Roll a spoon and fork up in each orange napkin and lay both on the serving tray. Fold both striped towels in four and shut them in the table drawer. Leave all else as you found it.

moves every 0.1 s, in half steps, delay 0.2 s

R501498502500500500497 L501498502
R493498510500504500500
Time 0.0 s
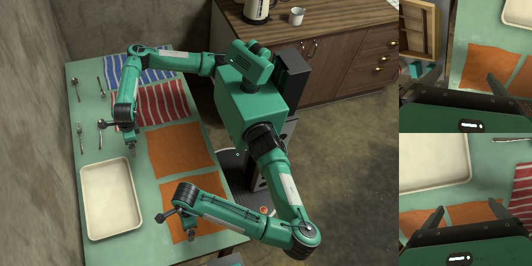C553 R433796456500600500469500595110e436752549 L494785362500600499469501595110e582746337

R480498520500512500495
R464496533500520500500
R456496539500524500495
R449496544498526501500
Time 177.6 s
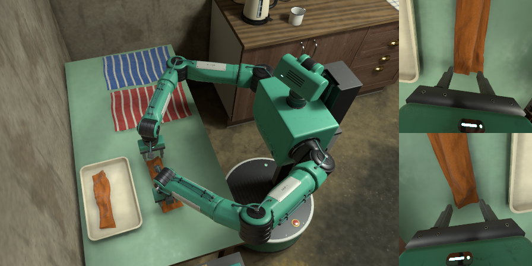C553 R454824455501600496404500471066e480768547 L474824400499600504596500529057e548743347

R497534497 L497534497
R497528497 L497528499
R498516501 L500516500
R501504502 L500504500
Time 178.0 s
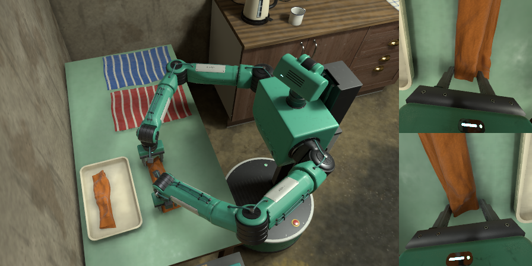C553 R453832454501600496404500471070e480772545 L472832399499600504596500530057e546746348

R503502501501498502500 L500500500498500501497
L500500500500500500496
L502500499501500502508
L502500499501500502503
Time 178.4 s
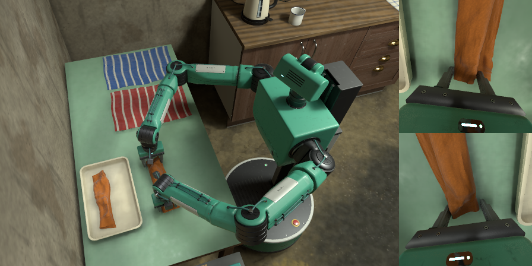C553 R453832454501600497405500470070e480772545 L472832399499600503596500529054e546747348

hold
R501502502
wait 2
R503502501500500500495 L503500501500500500493
hold
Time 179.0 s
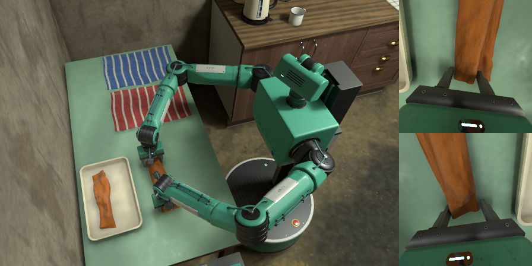C553 R453832454501600497405500470070e480772545 L472832399499600504596500529057e546747348

hold
hold
R503502501499500503492 L503500501498500501495
L503500503
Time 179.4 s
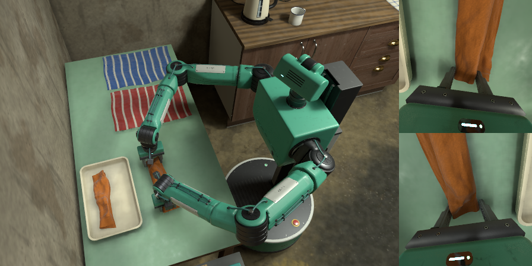C553 R453832454502600497405501470065e480772545 L472832399499600504596500530050e546747348

R503502503498500501492 L503500503500500500493
R505502502500500500500 L505500502
R505502502501500502492 L504500500500500500492
R507502501 L505500502
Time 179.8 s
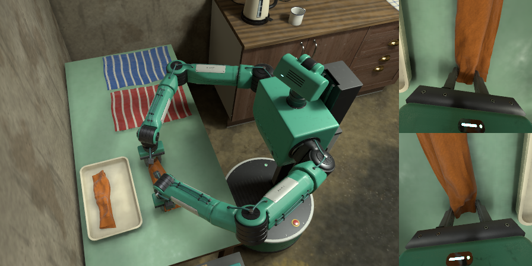C553 R453832455501600497405500470049e480772545 L473832399499600503596500530038e546747348

R505502502498500501492 L505500502500500500492
R506502504
R506502504500500500492e499494498 L504500500501500502493
Re500494500
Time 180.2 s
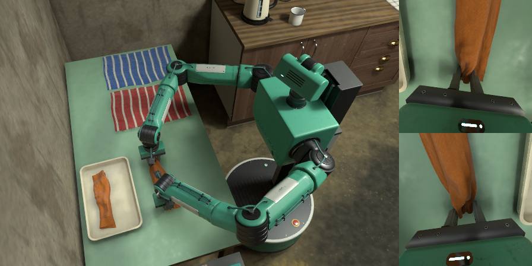C553 R454832455501600497405500470033e480772546 L474832399499600503596500530022e546746348

R505502502500500500492 L504500500500498500494
R507502501 L505500502
R505502502500500500493 L505500502500500500497
R505502502
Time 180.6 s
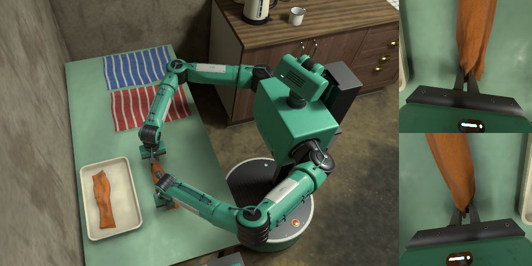C553 R455832455501600497405500470017e480771546 L474832399499600504595500530008e547747347

R505502502500500500496
L503500501500500500497
R503502503500500500497
L504500500
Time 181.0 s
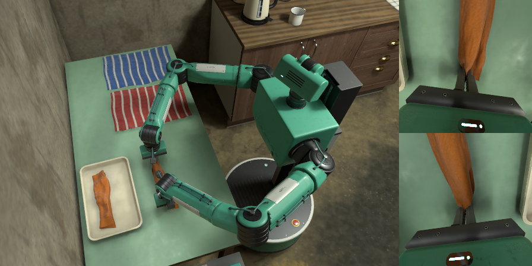C553 R455832455501600497405500470004e480771546 L474832399499600504595500530004e547747347

hold
L503500501
hold
hold
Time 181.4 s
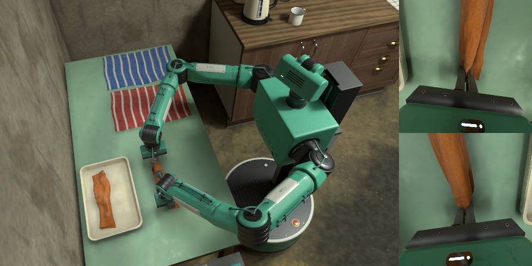C553 R456832455501600497405500470003e480771547 L475832399499600504595500530004e547747347

R501488502499500503500 L500486500499500503500
R500474500 L497472499e502482504
R498462501498500505500 L496460500498500505500
R498458501498500505500 L496460500498500505500
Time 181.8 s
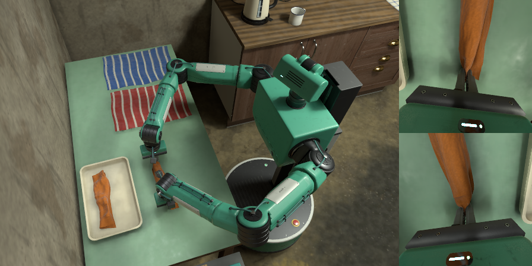C553 R455830455500600496405499470003e481770547 L474830399498600503595501530004e548745347

R497460499498500505500 L495460498498500505500
R495462498498500505500 L492462497498500505500
R489466496 L487466495498500505500
R482470495500500504500 L482472495498500505500
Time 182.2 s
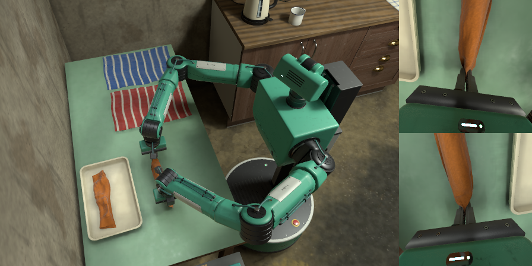C553 R454822455496600495405495470003e481767548 L473822399494600502595505530004e549741347

R474478492499500507500 L473478492499500507500
R465484489498500510500 L465484489498500510500e488498512
R455488487496500511500 L454490485496500511500e483502516
R447492484495500513500 L445492485497500512500e480504520
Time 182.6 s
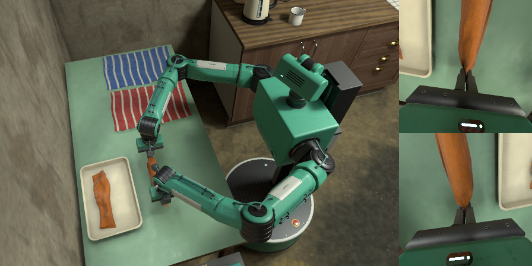C553 R450818454492600494405491470003e481765546 L468818397490600501595509530004e549740347

R443494484496500515500 L441496485496500515500
R441494485496500515500 L442496482496500515500
R444496483495500513500 L444498483497500512500
R450500485496500511500 L447498484497500512500
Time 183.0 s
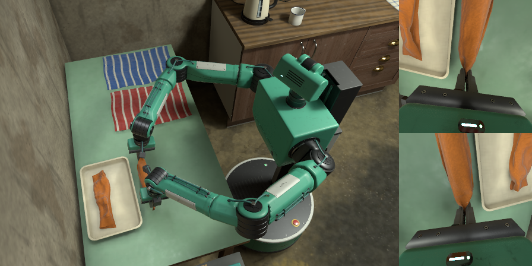C553 R437817450483598491406481470003e480764542 L455817393481598498594519529004e545740351

R452504486498500510500e499504474 L452502486496500511500
R455508487498500510500e499504474 L457506486496500511500
R459510485497500512500e499504474 L459510487496500511500
R459512487497500512500e499512478 L461512486497500512500e481518517
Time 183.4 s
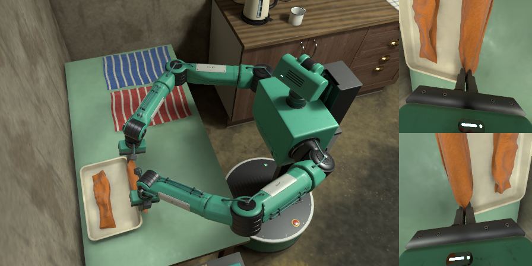C553 R426818446476596489408474471003e480765537 L444818390474596495592526529004e541743355

R462512488496500511500e499516478 L462514488499500512500e481516517
R465512489495500509500 L462512488498500510500
R470518491497500508500 L469518490497500508500
R470518491499500507500 L470518491497500508500
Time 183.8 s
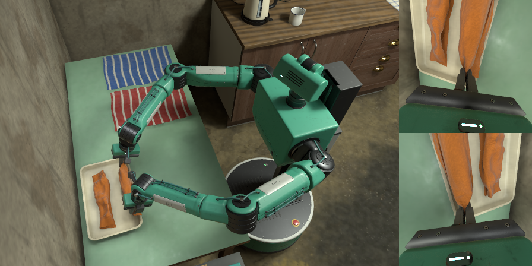C553 R418821444469594487410467472003e480767533 L436821387467594494590533528004e538746357

R474516492499500507500 L474518490497498508500
R474518492497500508500 L474518492497498508500
R475518493497500508500 L475518493499500507500
R478518494498500510500 L478516494498500510500
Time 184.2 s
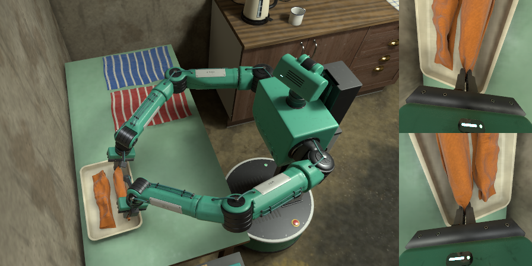C553 R411825442465593485412462472003e480770529 L429825385463592492588538528004e536751360

R489508496495500518500 L491510495495500518500
R503500501492500527500 L506502499490500526500e515482485
R511494504490500533500 L517494504490500531500
R511494504490500533500e501500537 L518496507490500531500e517488479
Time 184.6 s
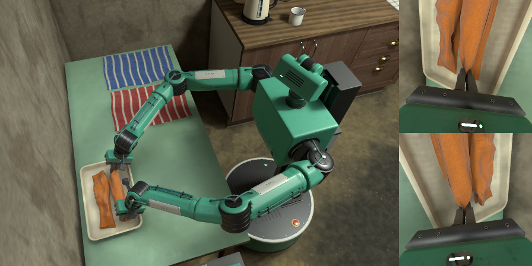C553 R408828441454587483417451474003e480772532 L427828384452587488583549526004e536751359

R508498503491500524500 L515500504493500525500e513506479
R507500501494500516500 L512502503496500517500e510514483
R508502503496500515500 L512500501496500515500
R511500504496500517500 L515500504494500516500
